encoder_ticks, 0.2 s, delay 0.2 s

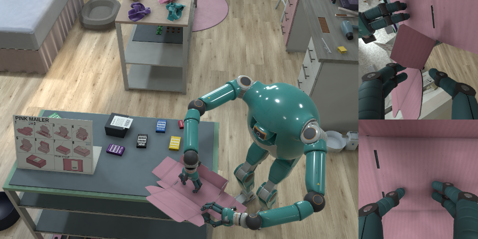R joints 114 35 -87 59 101 -82 -57, 620 -60 867, 0 1 -100, -25 97 1, 50, tips 0 -34 145, 12 33 146, -12 33 146. L joints 74 57 -48 75 -47 36 89, 684 121 906, 44 -84 -33, 21 45 -87, 40, tips 0 29 146, 12 -28 147, -12 -28 146. Torso joints 409. Base. Camera 1340 680 2467, -45 -52 -73, -76 65 0
3347,2444,1059,2718,3192,1118,1404,50,0,-34,145,12,33,146,-12,33,146,2887,2701,1498,2899,1517,2457,3064,40,0,29,146,12,-28,147,-12,-28,146,409,0,0,2048

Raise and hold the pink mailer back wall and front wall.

3334,2444,1059,2715,3194,1128,1399,53,0,-37,147,12,33,147,-12,34,147,2938,2687,1444,2925,1485,2402,3133,40,0,29,146,12,-28,146,-12,-27,146,408,0,0,2048
